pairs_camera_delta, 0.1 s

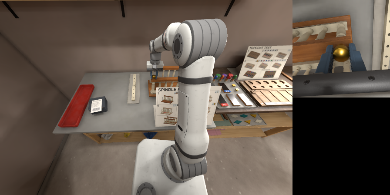R 58 -157 743, 0 62 79, -100 -1 1, 26. Base. Camera 706, 0 -62 -79

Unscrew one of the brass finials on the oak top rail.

position x=+0 y=+0 z=+0 rotation rx=+0.0 ry=+14.5 rz=+18.5 grip=+15
